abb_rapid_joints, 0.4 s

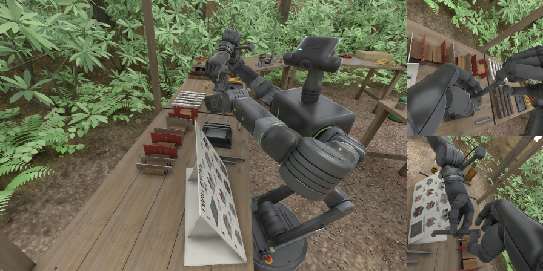R joints 132 63 -74 117 115 -70 16, 379 -153 380, 17 20 -96, 62 74 27, 8, tips 18 31 106, 18 63 108, 7 43 74, -10 40 65, -22 39 59. L joints 122 31 -93 114 114 -26 99, 371 -130 334, -49 -84 -24, -84 38 39, 3, tips 15 -38 124, 23 -56 126, 6 -55 125, -10 -42 56, -22 -42 51. Torso joints 206. Base. Camera 577 595 644, -16 -81 -56, -98 18 4
T_ROB_R: MoveAbsJ [131.5,63.2,-74.2,117.5,114.8,-70.3,16.0], vmax, fine, tool0;
T_ROB_R: g_MoveTo 7.6;
T_ROB_R: Set_thumb [17.7,30.6,106.4];
T_ROB_R: Set_index [17.7,63.2,108.0];
T_ROB_R: Set_middle [6.6,43.4,73.9];
T_ROB_R: Set_ring [-9.7,40.1,65.2];
T_ROB_R: Set_little [-21.5,38.9,58.9];
T_ROB_L: MoveAbsJ [121.5,31.5,-92.5,113.7,114.2,-26.2,99.0], vmax, fine, tool0;
T_ROB_L: g_MoveTo 2.9;
T_ROB_L: Set_thumb [14.8,-37.6,123.6];
T_ROB_L: Set_index [23.5,-55.7,125.5];
T_ROB_L: Set_middle [5.7,-55.4,125.3];
T_ROB_L: Set_ring [-10.4,-42.2,56.2];
T_ROB_L: Set_little [-21.9,-41.8,50.7];
Set_torso [205.7];
Set_base [0.0,0.0,0.0];

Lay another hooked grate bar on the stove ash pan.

T_ROB_R: MoveAbsJ [136.3,60.8,-73.3,110.9,118.8,-75.6,14.5], vmax, fine, tool0;
T_ROB_R: g_MoveTo 7.5;
T_ROB_R: Set_thumb [17.7,30.9,106.3];
T_ROB_R: Set_index [17.7,62.6,107.9];
T_ROB_R: Set_middle [6.6,43.6,73.5];
T_ROB_R: Set_ring [-9.8,40.2,65.4];
T_ROB_R: Set_little [-21.3,38.9,59.1];
T_ROB_L: MoveAbsJ [121.3,31.4,-92.7,113.7,114.2,-26.1,98.9], vmax, fine, tool0;
T_ROB_L: g_MoveTo 0.0;
T_ROB_L: Set_thumb [16.4,-53.3,117.6];
T_ROB_L: Set_index [21.9,-47.7,122.5];
T_ROB_L: Set_middle [5.4,-47.6,121.6];
T_ROB_L: Set_ring [-10.6,-42.4,56.1];
T_ROB_L: Set_little [-21.2,-41.1,51.2];
Set_torso [206.9];
